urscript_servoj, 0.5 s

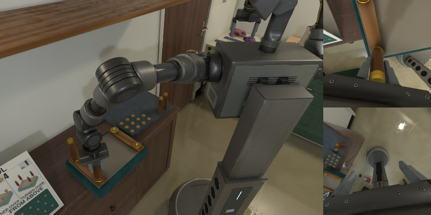R joints 159 8 -123 113 -40 55 -160, 380 -70 581, 0 0 -100, 0 -100 0, 110. L joints 64 133 -127 101 -31 8 75, -92 680 174, 0 0 -100, 33 -94 0, 32. Torso joints 876. Base. Camera -652 525 970, 76 -14 -64, -14 -99 6
servoj([2.7811, 0.1440, -2.1423, 1.9763, -0.7015, 0.9620, -2.7900]) # right
rq_move(0) # right
servoj([1.1109, 2.3197, -2.2247, 1.7631, -0.5435, 0.1436, 1.3147]) # left
rq_move(181) # left
set_torso([0.876])
set_base([0.000, 0.000, 0.0000])

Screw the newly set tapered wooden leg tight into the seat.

servoj([2.7802, 0.1447, -2.1440, 1.9758, -0.7016, 0.9618, -2.7921]) # right
servoj([0.9367, 2.2325, -2.2857, 1.7825, -0.3146, 0.1674, 0.3581]) # left
rq_move(255) # left
set_base([0.000, 0.000, -0.0004])
